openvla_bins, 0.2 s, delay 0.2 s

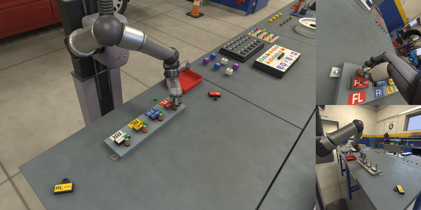R 75 -6 930, -5 74 68, 21 67 -71, 7, tips 12 29 104, 21 48 106, 5 49 105, -8 36 47. Base. Camera 1524, 4 -74 -68

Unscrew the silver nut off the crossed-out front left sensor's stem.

128 128 128 132 69 74 0 129 127 129 128 128 128 128 128 128 128 128 128 128 128 128
